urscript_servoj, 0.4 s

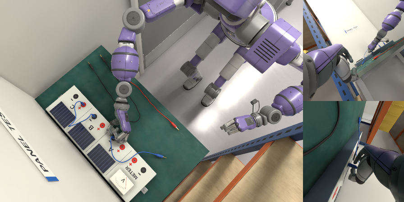R joints 120 23 -106 66 -7 -4 23, 783 -26 59, 93 -1 -36, 1 100 -2, 8, tips 18 31 106, 18 64 108, 7 44 68, -10 42 61. L joints -20 45 29 131 -6 16 55, 406 280 42, 74 -34 -57, -52 25 -82, 11, tips 18 -29 106, 18 -66 107, 6 -43 74, -10 -40 66. Torso joints 300. Base. Camera 760 210 1123, -20 -21 -96, -71 70 -1
servoj([2.0859, 0.4074, -1.8463, 1.1447, -0.1208, -0.0704, 0.4098]) # right
rq_move(233) # right
set_thumb([0.018, 0.031, 0.106]) # right
set_index([0.018, 0.064, 0.108]) # right
set_middle([0.007, 0.044, 0.068]) # right
set_ring([-0.010, 0.042, 0.061]) # right
servoj([-0.3490, 0.7894, 0.4999, 2.2819, -0.1057, 0.2745, 0.9521]) # left
rq_move(226) # left
set_thumb([0.018, -0.029, 0.106]) # left
set_index([0.018, -0.066, 0.107]) # left
set_middle([0.006, -0.043, 0.074]) # left
set_ring([-0.010, -0.040, 0.066]) # left
set_torso([0.300])
set_base([0.000, 0.000, 0.0000])

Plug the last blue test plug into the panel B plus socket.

servoj([2.1619, 0.4866, -1.9062, 1.3555, -0.0798, -0.1850, 0.4165]) # right
rq_move(227) # right
set_thumb([0.018, 0.029, 0.106]) # right
set_index([0.018, 0.066, 0.108]) # right
set_middle([0.007, 0.044, 0.073]) # right
set_ring([-0.010, 0.041, 0.065]) # right
rq_move(225) # left
set_thumb([0.018, -0.028, 0.106]) # left
set_ring([-0.010, -0.040, 0.067]) # left
set_base([0.000, 0.000, -0.0001])
